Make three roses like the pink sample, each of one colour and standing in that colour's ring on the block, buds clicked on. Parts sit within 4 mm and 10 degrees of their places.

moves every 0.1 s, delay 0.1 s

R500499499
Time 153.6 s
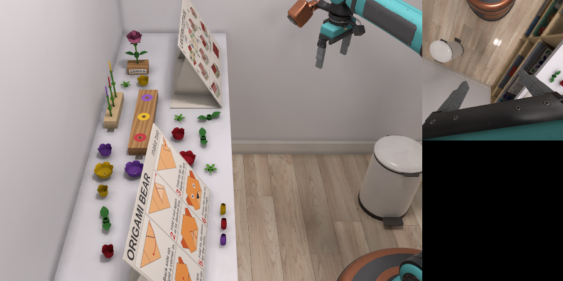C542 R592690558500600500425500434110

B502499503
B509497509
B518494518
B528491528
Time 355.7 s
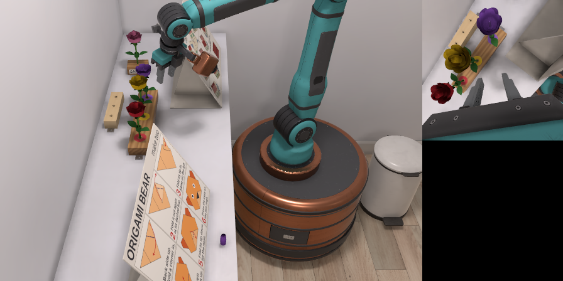C542 R461714561480597516564500577041

R501543430500497500500
R501543431
R500544434499498500500
R499542439499498500500
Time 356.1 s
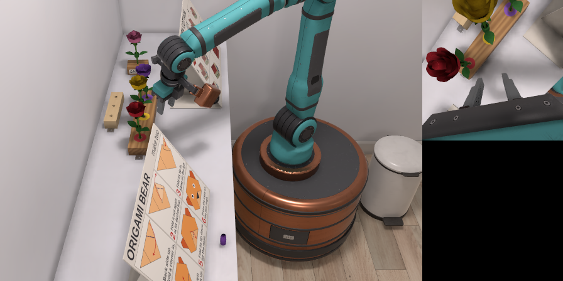C542 R462728538480596517561499579041

R498538447
R497533455
R497525466
R497518476
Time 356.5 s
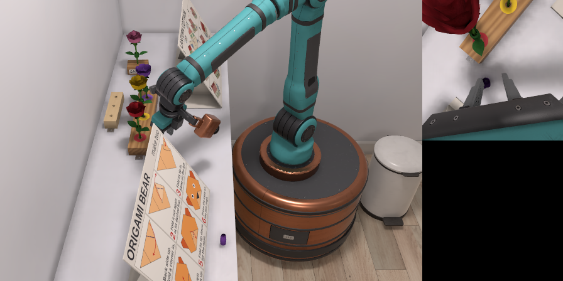C542 R461741520479596516560499580041

R498510487
hold
hold
hold
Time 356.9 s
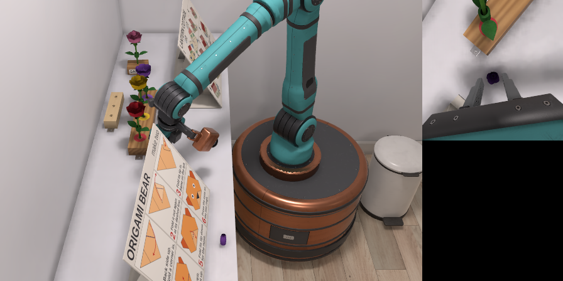C542 R460746513479597516560499580041

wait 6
R500499501
hold
hold
R501508501
R501516501
R501522500
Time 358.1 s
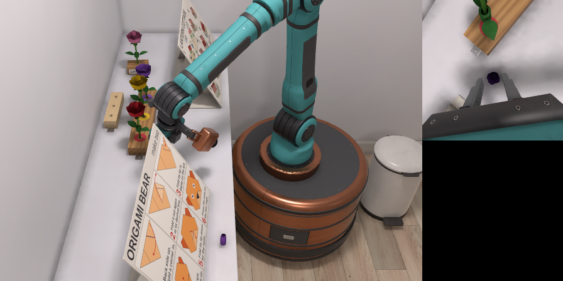C542 R460746513479597516560500580041

R501520500
R501514500
R501506501
hold
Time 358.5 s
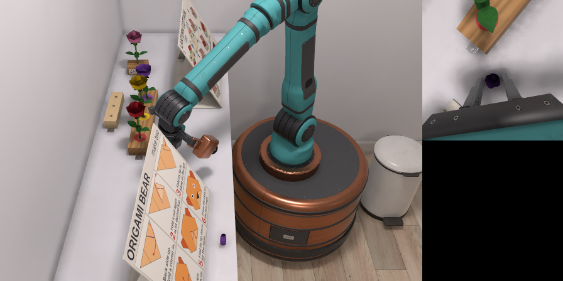C542 R460753513480597516560500580041

hold
R500499501500500500480
hold
hold
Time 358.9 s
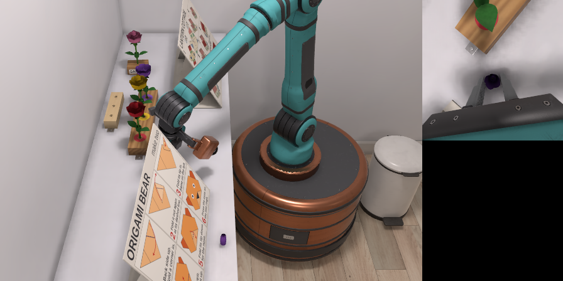C542 R460754513480597516560500580030

hold
hold
R501499500
hold
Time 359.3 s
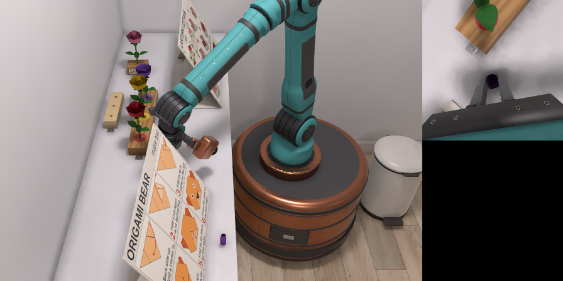C542 R460754513480597516560500580023

hold
hold
R501491501
R501483504
R502474512
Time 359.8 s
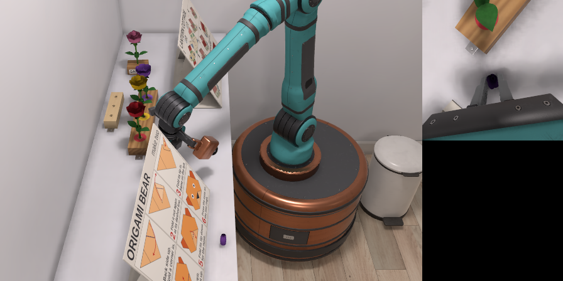C542 R460754513480597516560499580022

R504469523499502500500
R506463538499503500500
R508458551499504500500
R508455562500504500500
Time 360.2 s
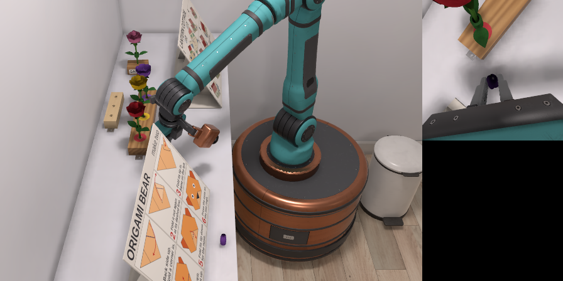C542 R461744519480597515561500579022

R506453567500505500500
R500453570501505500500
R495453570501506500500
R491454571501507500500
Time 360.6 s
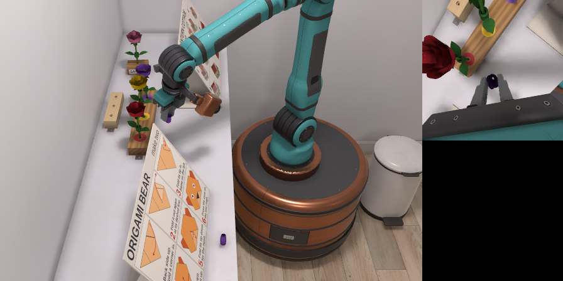C542 R463729540481597515565501576022

R489454570501508501500
R485457567501508501500
R479462562501508501500
R471472552501506500500
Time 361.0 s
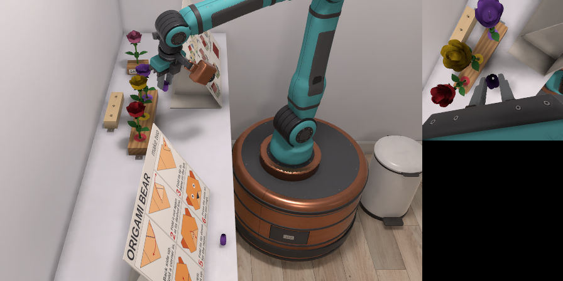C542 R459714563482597517570501571025

R465482541501504500500
R464491530
R467496521
R475499514501501500500
